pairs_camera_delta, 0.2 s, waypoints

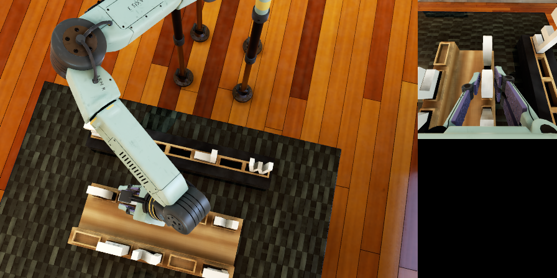R -196 145 920, -63 3 78, 23 -95 23, 28. Base. Camera 1745, 1 -24 -97

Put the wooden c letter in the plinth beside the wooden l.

position x=+0 y=+0 z=+2 rotation rx=-0.2 ry=+0.0 rz=-0.1 grip=-28 | base forward=+0 left=+0 turn_left=+0.0
